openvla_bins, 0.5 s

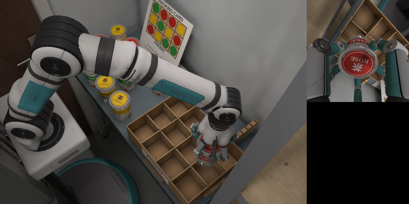R 187 133 925, 2 51 86, -38 -79 48, 82, tips 0 -49 146, 47 -15 147, 29 40 147, -29 40 146, -46 -15 147. Base. Camera 1155, -2 -52 -85

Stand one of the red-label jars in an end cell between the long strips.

140 141 120 128 128 128 108 128 128 128 128 128 128 128 128 128 128 128 128 128 128 128 128 128 128
